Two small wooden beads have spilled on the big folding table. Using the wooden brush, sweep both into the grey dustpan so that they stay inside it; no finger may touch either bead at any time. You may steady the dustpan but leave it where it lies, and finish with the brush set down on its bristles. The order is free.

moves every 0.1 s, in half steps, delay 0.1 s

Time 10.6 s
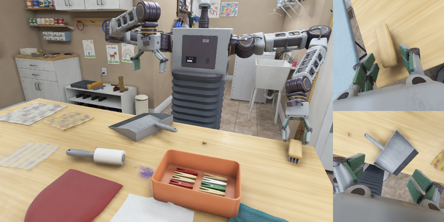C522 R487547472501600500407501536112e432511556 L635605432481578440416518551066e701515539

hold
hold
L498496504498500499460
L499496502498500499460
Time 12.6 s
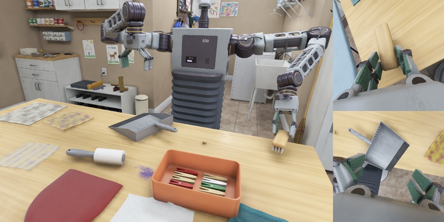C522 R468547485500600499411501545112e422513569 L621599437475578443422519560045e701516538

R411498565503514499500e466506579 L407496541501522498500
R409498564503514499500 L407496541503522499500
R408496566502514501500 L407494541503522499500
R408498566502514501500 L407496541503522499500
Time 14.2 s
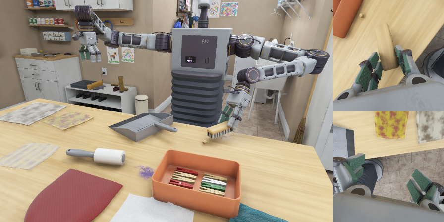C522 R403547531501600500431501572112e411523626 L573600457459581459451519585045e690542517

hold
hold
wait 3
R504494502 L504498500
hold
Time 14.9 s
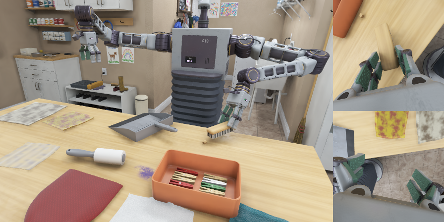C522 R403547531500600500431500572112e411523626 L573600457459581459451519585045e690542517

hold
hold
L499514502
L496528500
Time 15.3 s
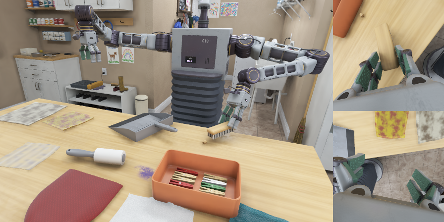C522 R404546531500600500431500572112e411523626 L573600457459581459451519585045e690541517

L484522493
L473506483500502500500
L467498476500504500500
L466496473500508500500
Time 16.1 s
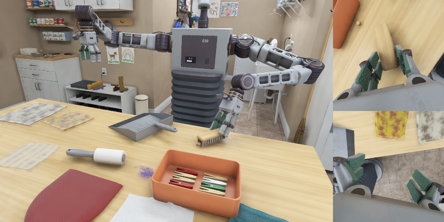C522 R403547531500600500431500572112e411523626 L561604449456582462457518589045e680552508

L460496471500512500500
L460496471500512500500
L460498471500512500500
L460496473499512502500
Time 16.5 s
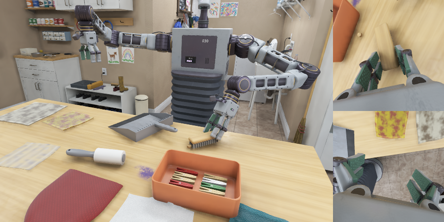C522 R403546531500600500431500572112e411523626 L553604442453582466465518592045e672557502

L460496473499512502500
L459496475497512501500
L459496475497514501500
L460496477500514500500
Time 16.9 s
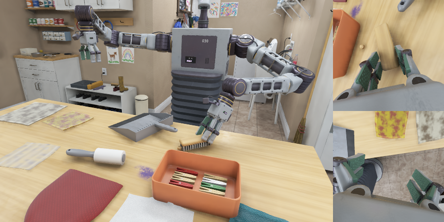C522 R403547531500600500431500572112e411523626 L543604436450582470474519595045e663561497

L458496476500514500500
L457496478499514502500
L457496478499514502500
L457496478500514500500
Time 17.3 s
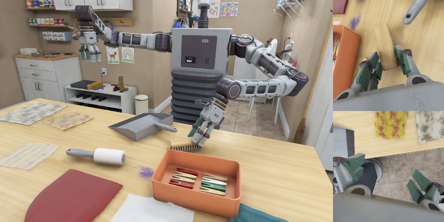C522 R403547531500600500431500572112e411523626 L534604431447582476485518597045e653563492

L456498480500516500500
L456496482499516502500
L457496483497516501500
L456494482497518501500
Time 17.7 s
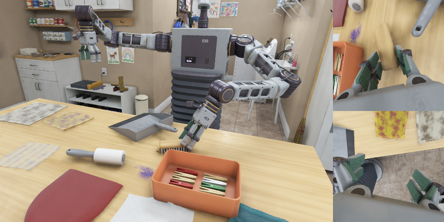C522 R403547531500600500431500572112e411523626 L523605427445582483496518598045e642564488

L455496484500520500500
L453496483500520500500
L453496487499518502500
L453496492499514502500
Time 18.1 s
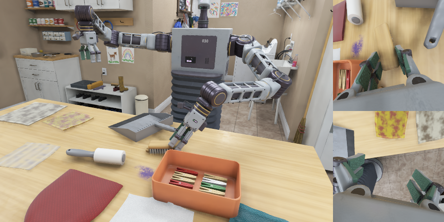C522 R403547531500600500431500572112e411523626 L513604423443582491511518598045e629563485

L453496496499512502500
L453496501498510499500
L454494505
L453494507499502502500
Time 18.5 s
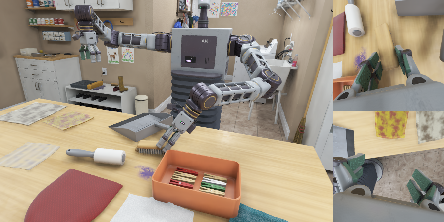C522 R403547531500600500431500572112e411523626 L502605421442582497520518596045e617562484

L459496508
L469494510
L490480507
L515464500
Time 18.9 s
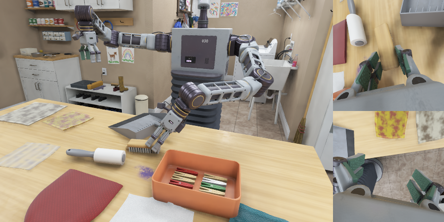C522 R403547531500600500431500572112e411523626 L493604423442581497521519596045e609561484

L553466489500500500500
L584478484500502500500
L604490479502504501500
L608496479502504501500
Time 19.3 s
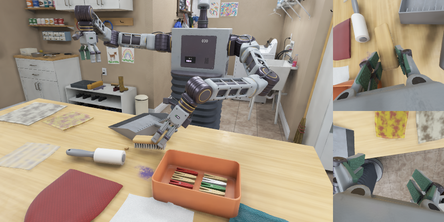C522 R403547531500600500431500572112e411523626 L502599421442581497521519596045e617559483

L610498480500504500500
L608496481500504500500
L608496479502504501500
L608498479502504501500
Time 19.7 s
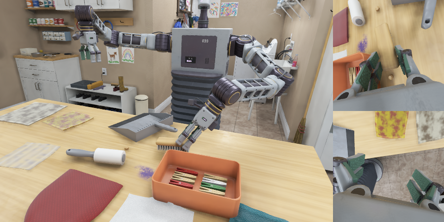C522 R403546531500600500431500572112e411523626 L524598416442581498524519595045e634560484

L608498479500504500500
L608498479501504498500
L604496479501504498500
L597500480500504500500
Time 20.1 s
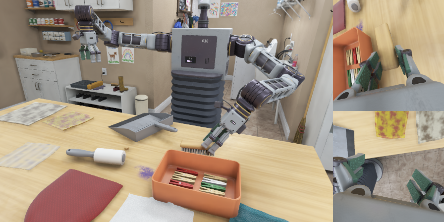C522 R403547531500600500431500572112e411523626 L547598411442581500527519594045e647558488

L576504487
L550506492500502500500
L523504497
hold
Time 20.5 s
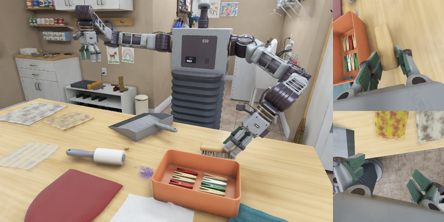C522 R404546531500600500431500572112e411523626 L563600407442581501529519594045e654557490

hold
hold
hold
hold
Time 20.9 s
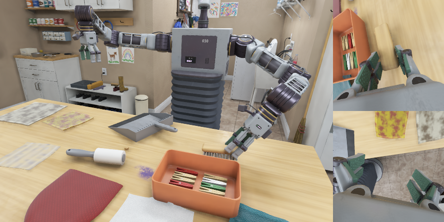C522 R404546531500600500431500572112e411523626 L564600407442582502529519594045e654557490

hold
L499498484
L493502466
L489514466
L488524477
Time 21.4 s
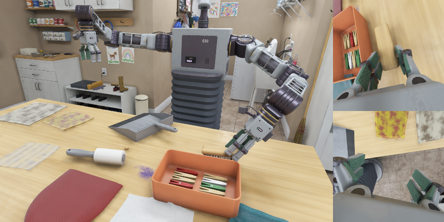C522 R404546531500600500431500572112e411523626 L563601403442581502529518594045e650557488

L478518495
L468502507
L462496516
L459494517500498500500
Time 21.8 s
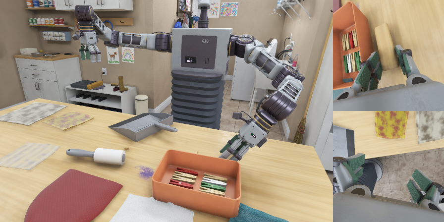C522 R404546531500600500431500572112e411523626 L557604401442582502529519594045e645558487

L455496517
L453496516499498502500
L453498516499498502500
L453498516
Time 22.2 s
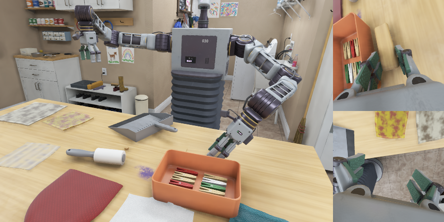C522 R403547531500600500431500572112e411523626 L547604405442581501528519594045e641559486

L455496517500498500500
L455494517500498500500
L452496518
L453496516499498502500
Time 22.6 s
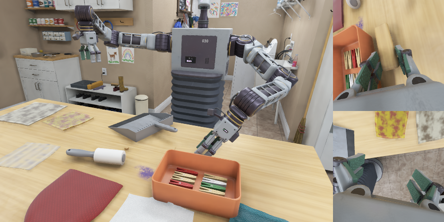C522 R403547531500600500431500572112e411523626 L537604408442582500526518595045e637560485

L453498516
L456496515500498500500
L454496514500498500500
L454496514500496500500
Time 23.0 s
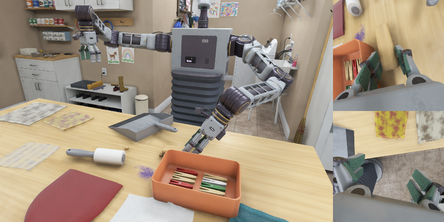C522 R403547531500600500431500572112e411523626 L526604411442582500525518595045e631560484

L453496516
L454496514499498502500
L454496514
L454496514
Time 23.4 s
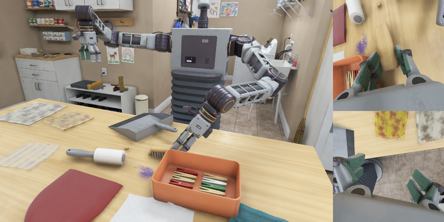C522 R403547531500600500431500572112e411523626 L516604414442581498523519595045e625560483

L454496514500498500500
L454496514
L454496514
L454496514499498502500
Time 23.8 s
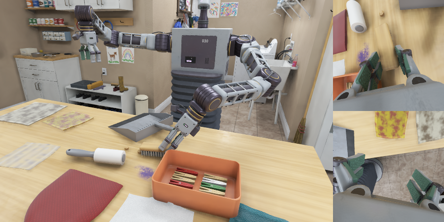C522 R403547531500600500431500572112e411523626 L505604417442582498523518596045e617560483

L454496514
L455496512500498500500
L457494511500498500500
L459494512
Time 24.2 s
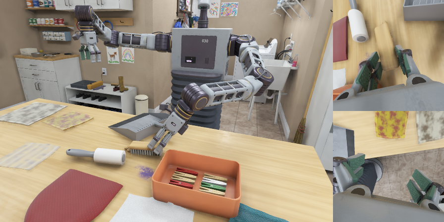C522 R403547531500600500431500572112e411523626 L495604419442582498522518596045e609559483

L461496513497498501500
L461496513497496501500
L459496512
L455496512500496500500
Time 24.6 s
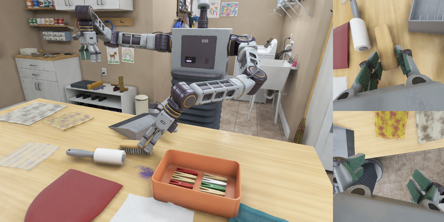C522 R403547531500600500431500572112e411523626 L485604421442581496520519596045e602558484

L453496512
L452494513499498502500
L455494512499498502500
L455496512
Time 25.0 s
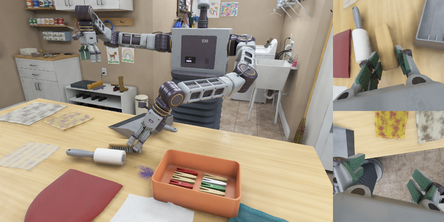C522 R403547531500600500431500572112e411523626 L475604424442581495518518597045e592556486

L453494512500498500500
L455494512
L455494512497498501500
L456494511
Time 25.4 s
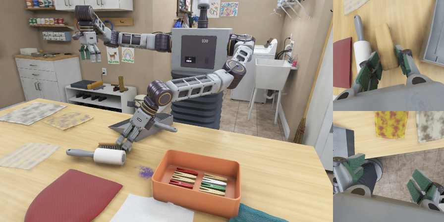C522 R403547531500600500431500572112e411523626 L464604426442582495517518597045e580553489

L468492507497498501500
L483488508497496501500
L499474506499492502500
L509462509501484503500
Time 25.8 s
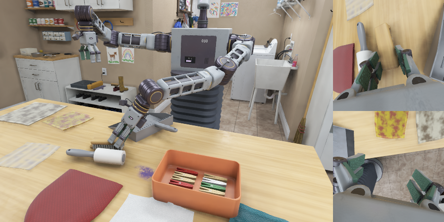C522 R403547531500600500431500572112e411523626 L457603427442581492515520597045e571550493

L509468513501474503500
L503484521499466502500
L495494524498464504500
L494496523498462504500
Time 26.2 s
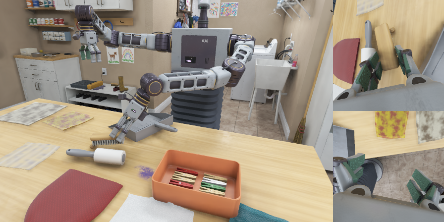C522 R404546531500600500431500572112e411523626 L458598430444580480494520598045e579551489

L492496523498462504500e492508507
L493496521498462504500
L493498521498460504500
L491498520499460502500
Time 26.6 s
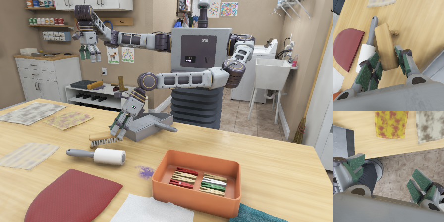C522 R403547531500600500431500572112e411523626 L455599434450579464467521592045e580552489

L486496520498462504500
L487496518498462504500
L489496519498460504500
L487498518499460502500
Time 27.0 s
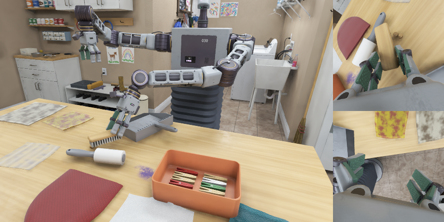C522 R403547531500600500431500572112e411523626 L452599438461578451441520578045e574552492

L488502517499464502500e440484536
L490502513499470502500e447478535
L497500507499482502500e462484525
hold
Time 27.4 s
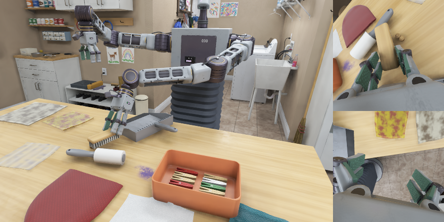C522 R403547531500600500431500572112e411523626 L449600441473577442424520562045e563549498

hold
hold
hold
hold
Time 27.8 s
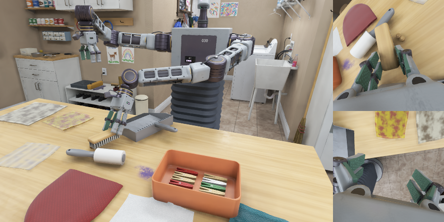C522 R404546531500600500431500572112e411523626 L449600441474577442423519561045e562548499

hold
hold
hold
hold
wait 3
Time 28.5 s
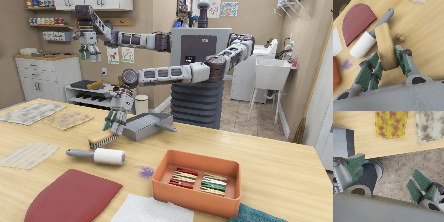C522 R403547531500600500431500572112e411523626 L449600441474577442423519561045e562548499

hold
L505512502
L504528506
L497526512
L486510516502504501500
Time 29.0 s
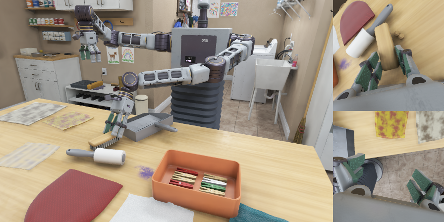C522 R403547531500600500431500572112e411523626 L449605441474577442423519561045e562549500

L479498517503516499500
L478494514503528497500
L479492512503536497500
L481492513503538497500
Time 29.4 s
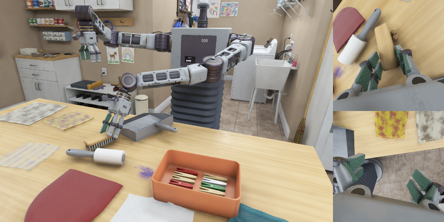C522 R403547531500600500431500572112e411523626 L444605444467579448433519572045e560549502

L482490516503540497500
L481490518503540497500
L482490520502538496500
L483490523502538496500
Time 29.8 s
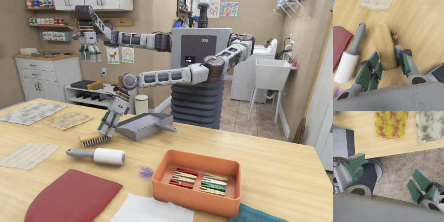C522 R403547531500600500431500572112e411523626 L439604447456581461457519588045e560549501

L486492522502538496500
L488492521502538496500
L491492524500540496500
L493490525497540497500
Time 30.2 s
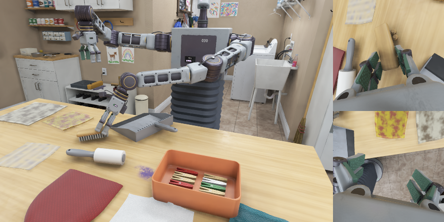C522 R403547531500600500431500572112e411523626 L435604451450583476484519597045e558548503

L495492526495538496500
L494492528493538497500
L496490529490538498500
L501490527489536499500
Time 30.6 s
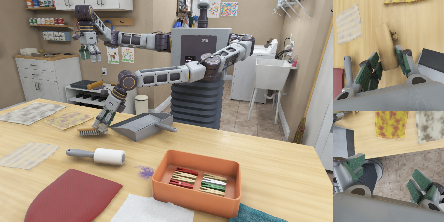C522 R403547531500600500431500572112e411523626 L432603457447584487513523597045e556547505

L504492524492538498500
L505494522495538498500
L506492529496536498500
L512494536500534500500
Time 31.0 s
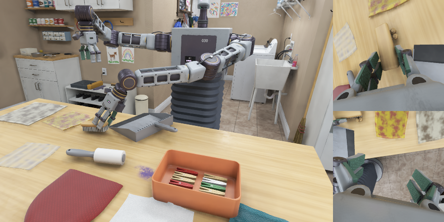C522 R403547531500600500431500572112e411523626 L432602461446584497539528588045e556547505

L519496540505526498500
L524496539509516495500
L525496542511506494500
L527496541511498494500
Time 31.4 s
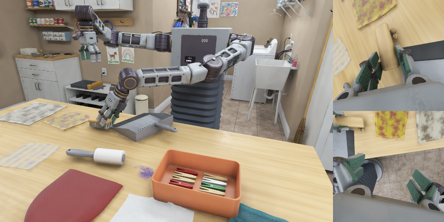C522 R403547531500600500431500572112e411523626 L435602469448585509553524581045e558549503

L531498543509492495500
L531498543503488497500e540530481
L530496545500484500500
L528496546502480501500
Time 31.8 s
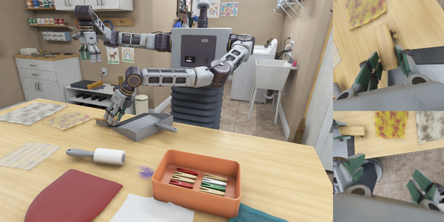C522 R403547531500600500431500572112e411523626 L441602478450586509548519586045e567554498

L521488531502484501500
L510482516500492500500
L502474514499486502500
L497476530498474504500
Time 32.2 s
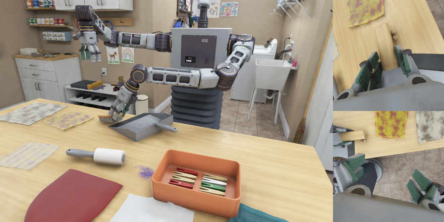C522 R403546531500600500431500572112e411523626 L444600483449586504539519590045e574557494

L498482543498466508500
L499492550498464510500
L501498551498462508500
L500498553499462506500
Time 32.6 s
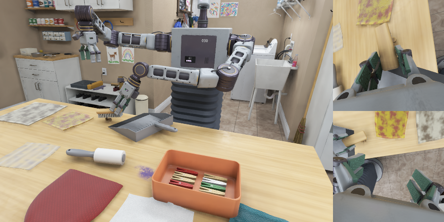C522 R403547531500600500431500572112e411523626 L443598492445583489514522597045e575558494

L496498553498462508500
L496498553498462508500
L495498555499462506500
L494498552499462506500
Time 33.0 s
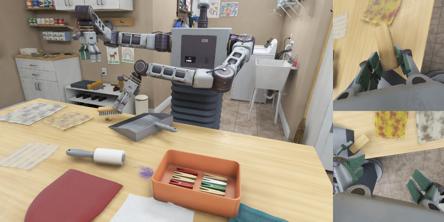C522 R403547531500600500431500572112e411523626 L442598503446580473485522596045e572560497

L492498551501462507500e453484527
L493500549501462507500e451462521
L493502543499464506500e450458523
L493506539500470504500e455466526
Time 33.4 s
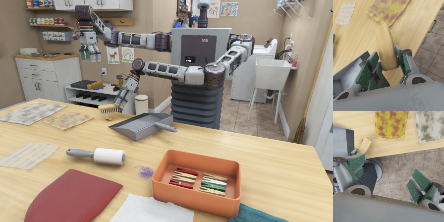C522 R403546531500600500431500572112e411523626 L440599514452578459458520588045e564558502

L497504525501482503500e469480519
L501498512501492503500e487492509
L504496500502498501500
L504496500
